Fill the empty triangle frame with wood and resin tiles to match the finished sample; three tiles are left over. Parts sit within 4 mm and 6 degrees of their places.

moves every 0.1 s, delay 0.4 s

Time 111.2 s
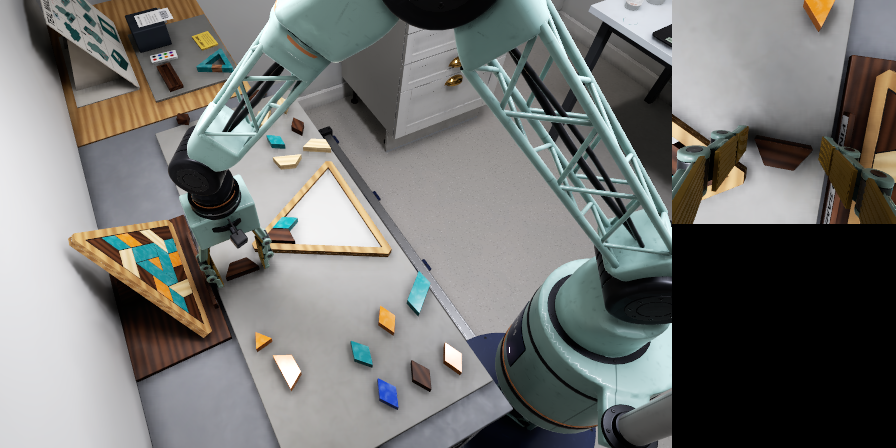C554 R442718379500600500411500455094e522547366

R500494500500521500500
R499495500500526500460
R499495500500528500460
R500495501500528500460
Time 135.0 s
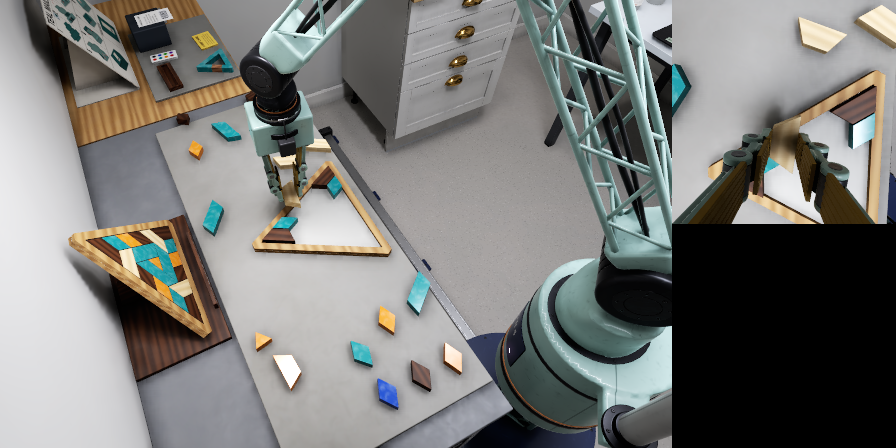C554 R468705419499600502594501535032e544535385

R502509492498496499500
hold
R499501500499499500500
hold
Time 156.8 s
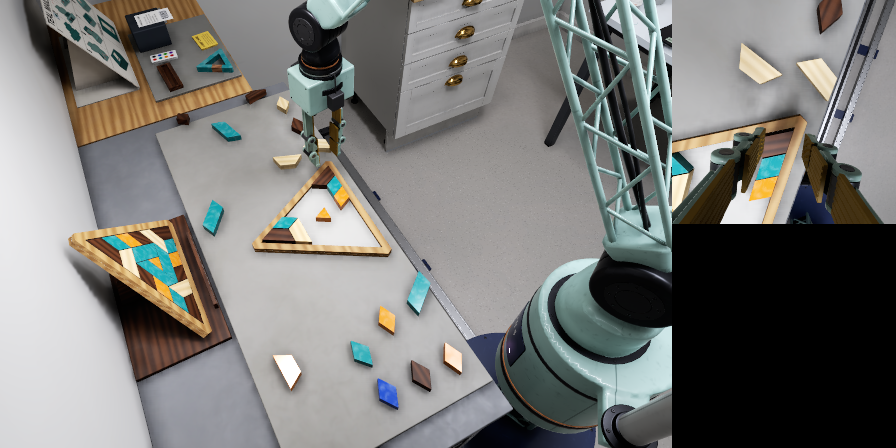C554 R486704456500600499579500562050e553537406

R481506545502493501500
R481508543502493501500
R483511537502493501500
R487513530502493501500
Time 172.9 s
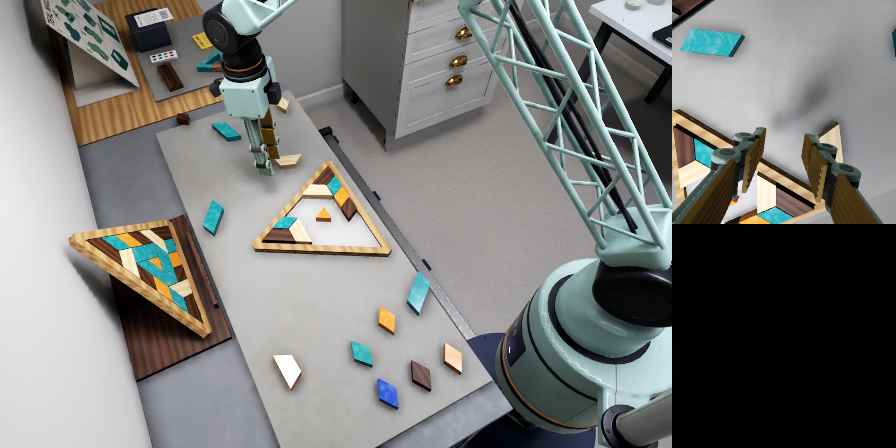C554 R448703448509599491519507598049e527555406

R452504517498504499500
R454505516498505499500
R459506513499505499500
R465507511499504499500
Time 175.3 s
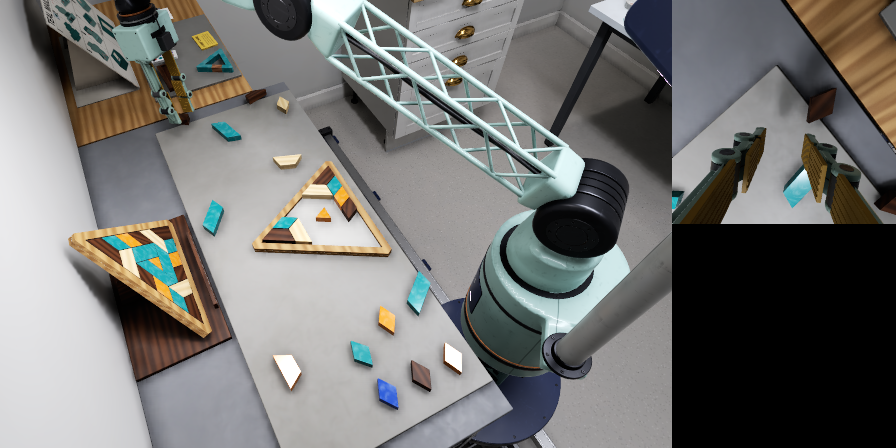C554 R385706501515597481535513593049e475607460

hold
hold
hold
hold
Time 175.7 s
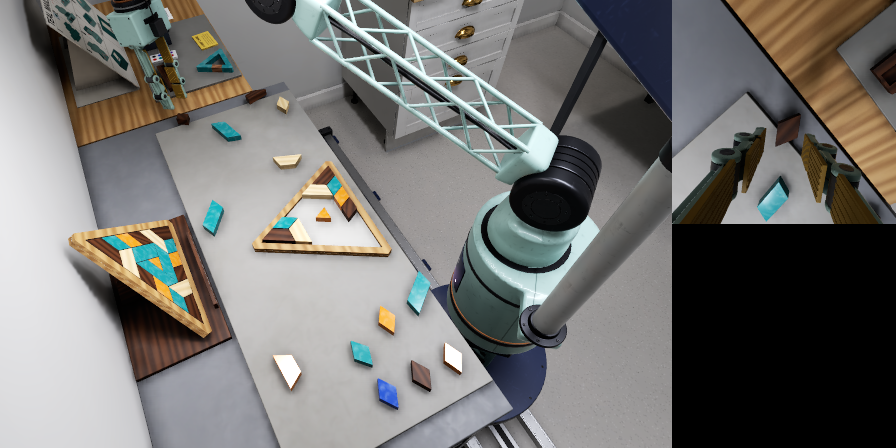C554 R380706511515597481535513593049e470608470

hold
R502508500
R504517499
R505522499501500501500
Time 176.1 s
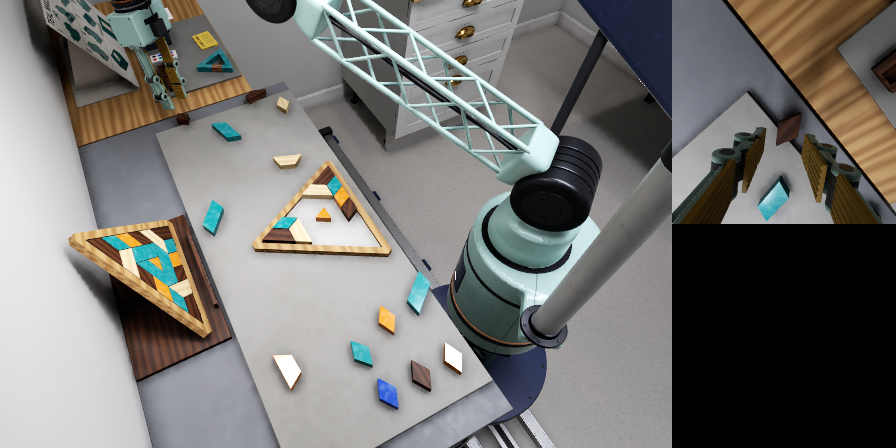C554 R380706510515597481535513593049e470607469

R505520499
R504517498
R502516498
R501510498
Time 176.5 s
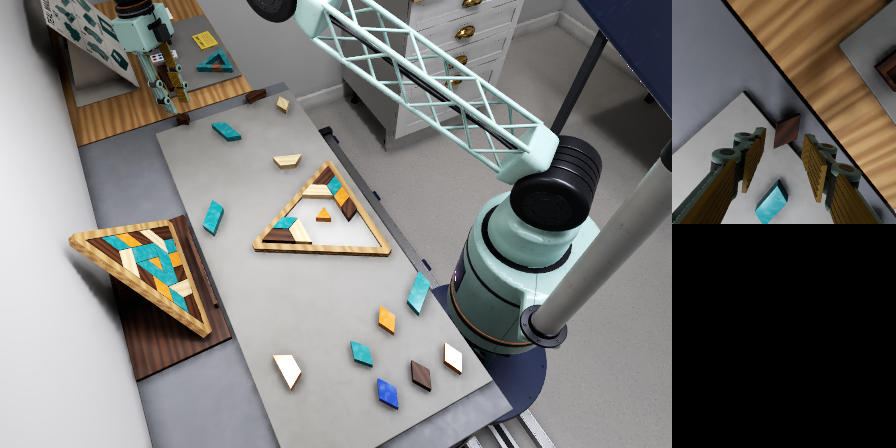C554 R381713510515597482535512593049e470606469

R501505499
hold
R501501500
hold
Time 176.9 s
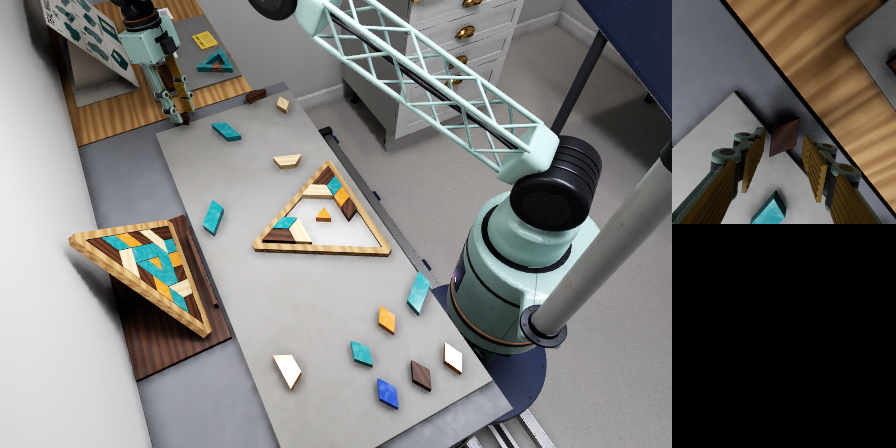C554 R382719509514597482534512593049e470606469

R500500500500500500473
hold
hold
hold
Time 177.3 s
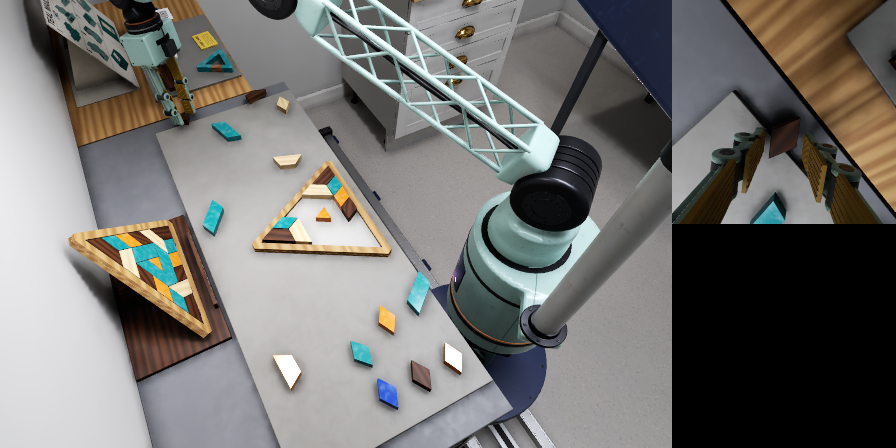C554 R383719509514597482534512593049e471605469

hold
hold
hold
hold
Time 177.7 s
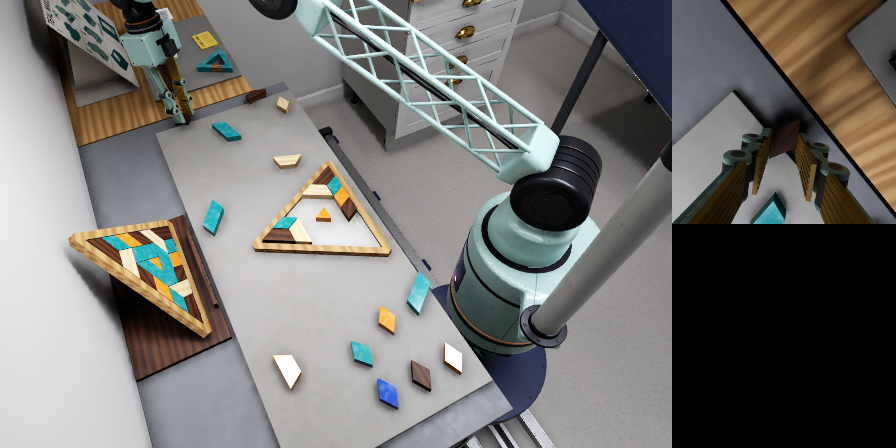C554 R383719509514597482534512593032e471605469

hold
hold
R500500499
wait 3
R499494501
R500488501500501500500
R507481495501508499500
R515480486501515498500
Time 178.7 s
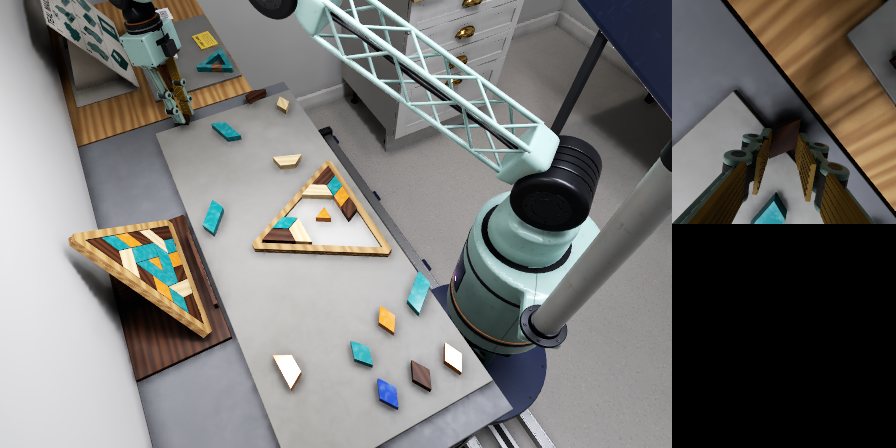C554 R383719509514597482534512593032e471605469

R526481476501518498500
R534486470501519498500
R538489466501519498500
R538491465501519497500
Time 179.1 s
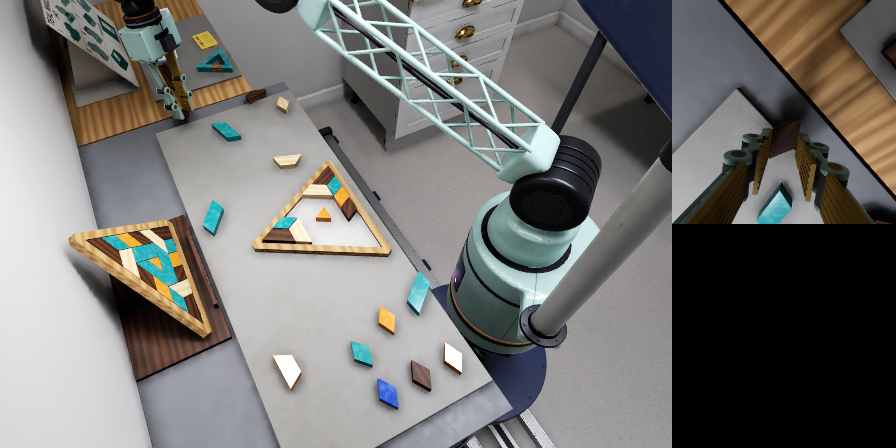C554 R385713506513597482545511589032e474597467

R537493465501519496500
R537494466501518496500
R538495466501518496500
R538495465501519497500
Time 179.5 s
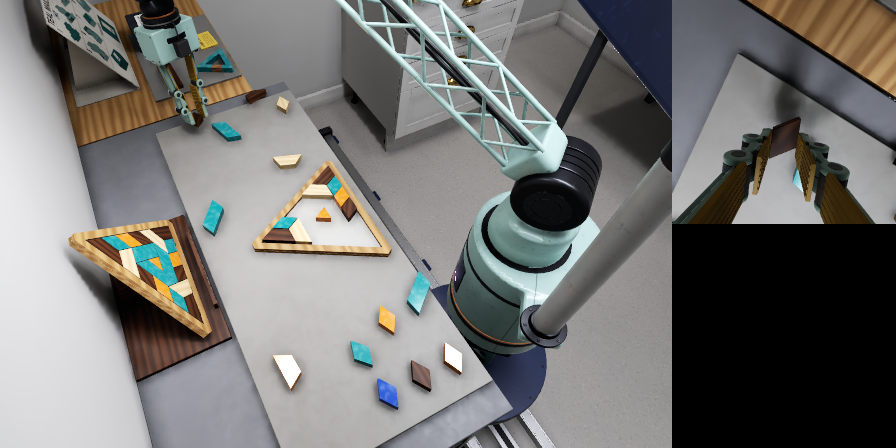C554 R401708492509598481569508572032e487573459

R538496465501519497500
R537497465501518497500
R537498465501518496500
R538498465502518496500
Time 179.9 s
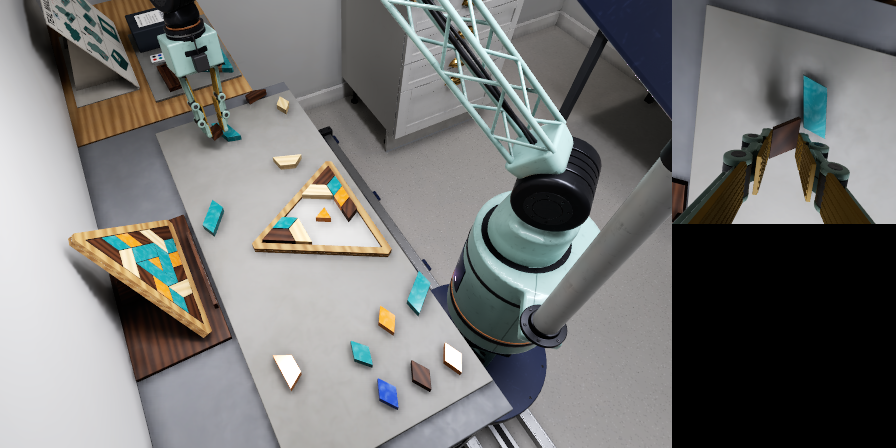C554 R417707477506598482587504550032e498555449

R538498466502518497500
R538498465502518497500
R537499465502519497500
R537501465503519497500
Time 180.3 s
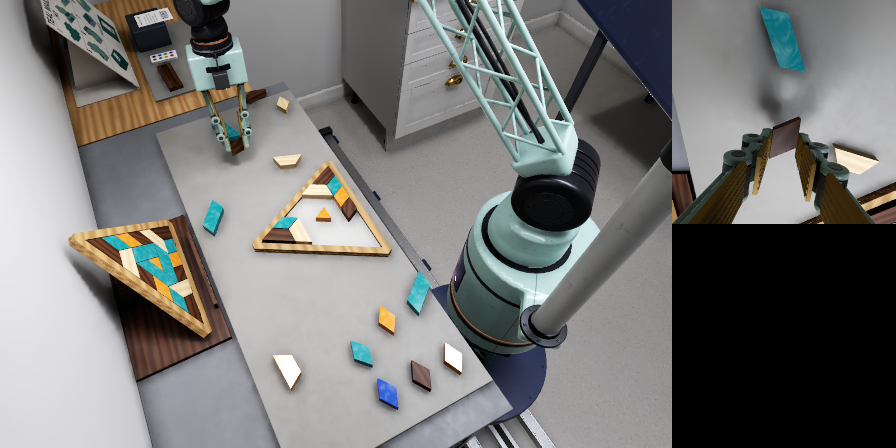C554 R434706462504599484597500523032e510543440

R538501465503518497500
R538501466503518497500
R537502466503518498500
R536504466503518498500
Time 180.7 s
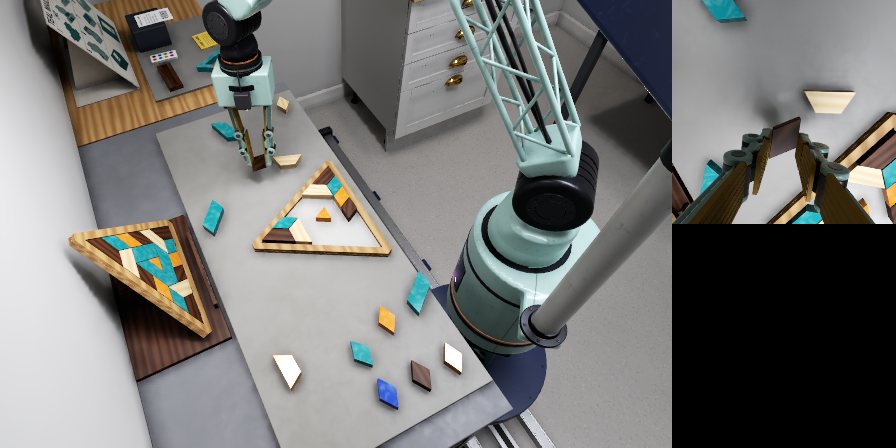C554 R450706447501599488600498494032e521532429

R531506471503518498500
R524507478503518498500
R514509487502514497500
R506508494502510498500
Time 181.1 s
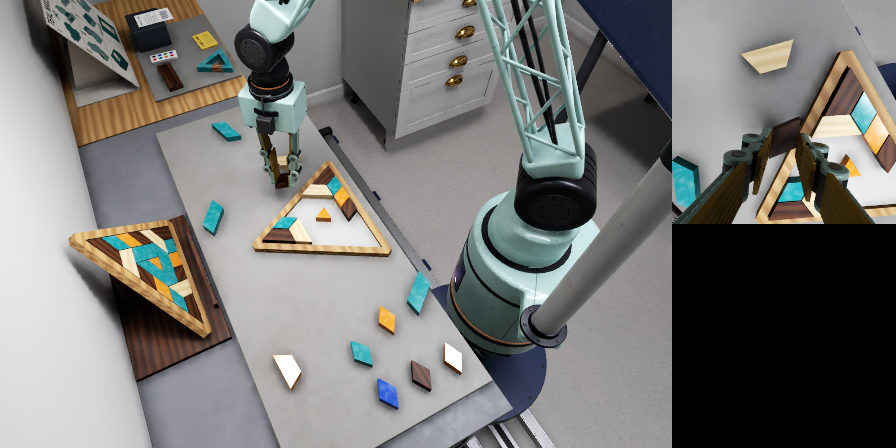C554 R467707433500600494594498467032e531525419

R500505499501505499500
R500501500500502499500
hold
hold
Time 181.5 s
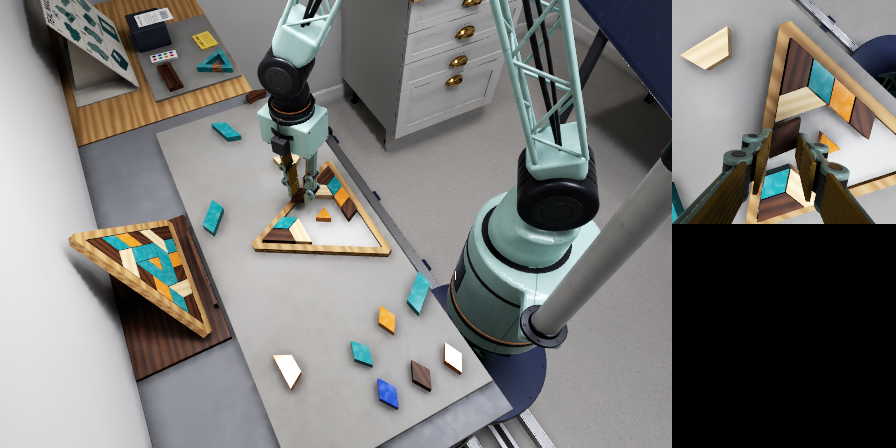C554 R474710426501600499585499447032e532524414

R500501500
R500502501498500499500
R500503502496499498500
R500504502496499498500
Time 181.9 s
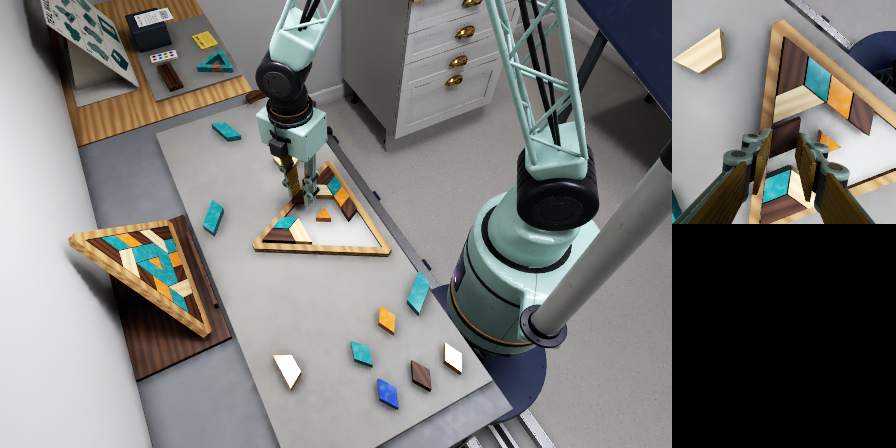C554 R474711426502600499584498446032e531525414

R500505500
R500505500
R500505500
R500506500
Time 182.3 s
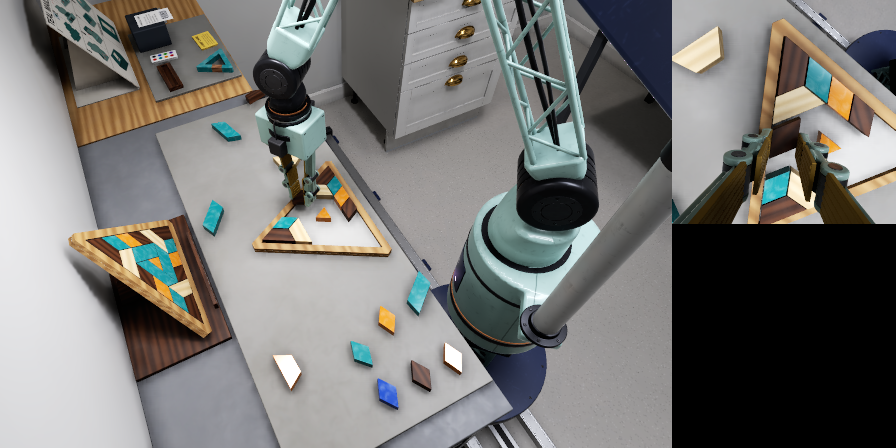C554 R474712427504600496584494447032e530525415

R500506500
R500506500
R500505500
R500503500
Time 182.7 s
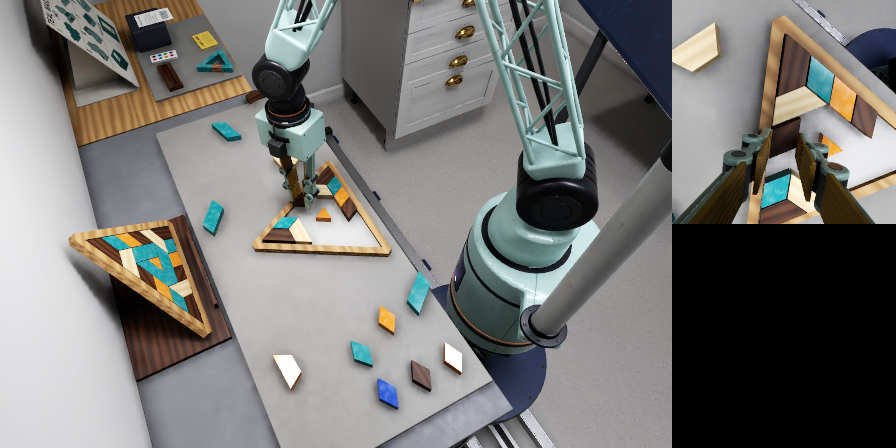C554 R474714427504600495584494447032e527527417

R499501500
R499501500
hold
hold
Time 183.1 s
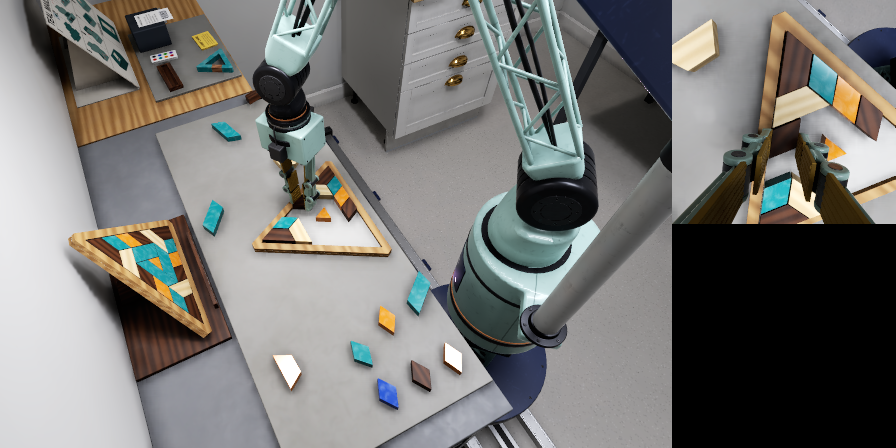C554 R474716427504600495584494447032e525528417

R500500500500500500500
hold
R501500500
hold
R500500500500500500510
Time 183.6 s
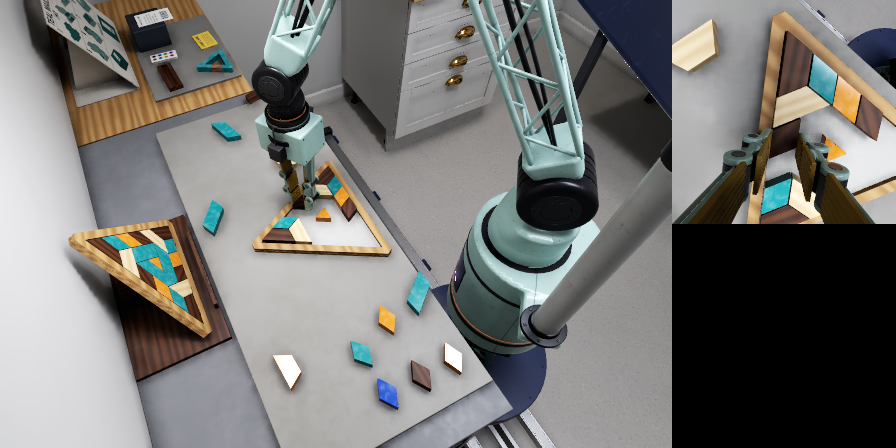C554 R474716427505600495584493447032e524528417

R500500500500500500507
hold
hold
hold
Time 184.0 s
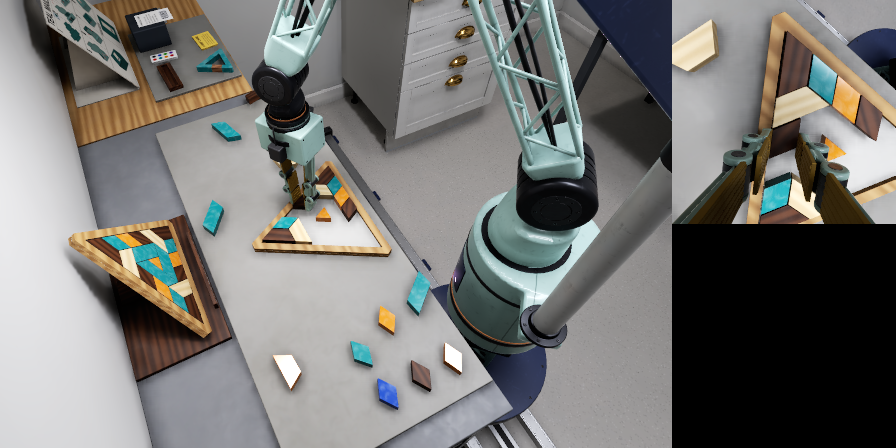C554 R474716427505600495584493447032e525528417

hold
hold
hold
R499494500
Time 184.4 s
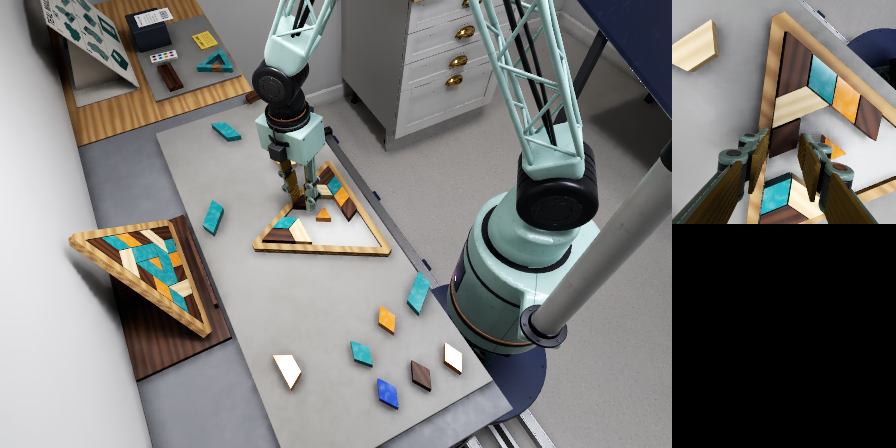C554 R474716427505600495584493447039e525528417

R497488500500500501511
R489481499500497501500
R479479498501493501500
R465481495501491501500
R455485493501491501500
R449491492500491501500
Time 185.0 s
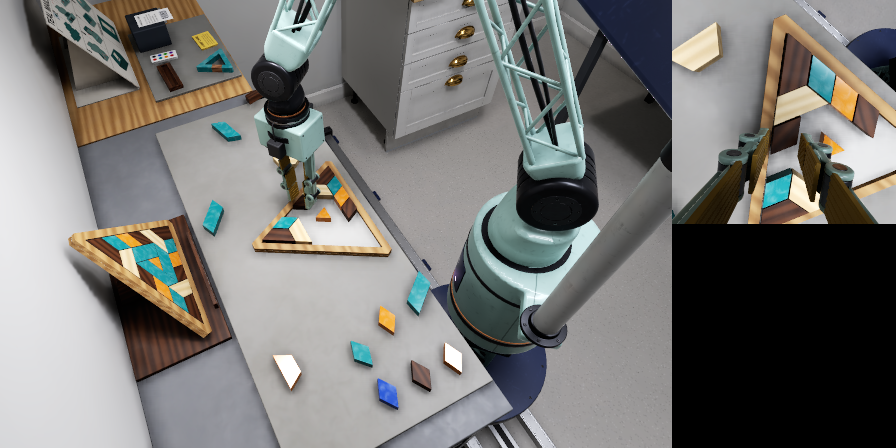C554 R473713427504600495585494447040e527527417

R448495491500491501500
R448498492500491502500
R448501491501492503500
R449503491501492503500
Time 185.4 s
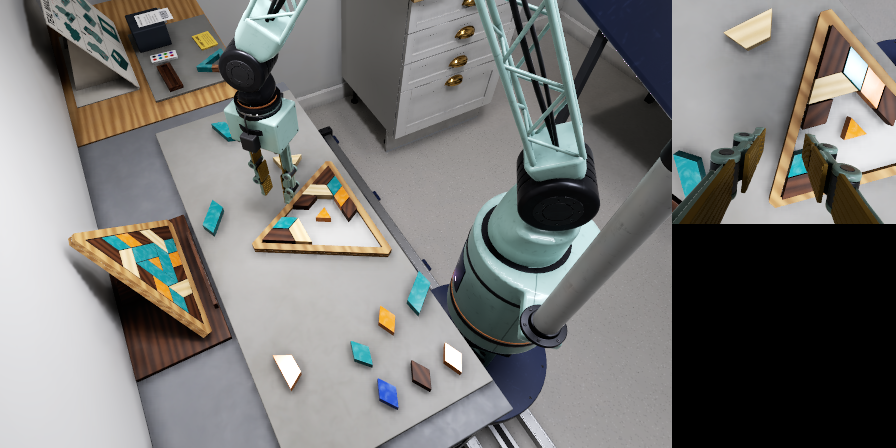C554 R454705424503600497591496460050e524528413

R450507491501491503500
R458511493501491503500
R469514495500492503500
R482513497500493504500
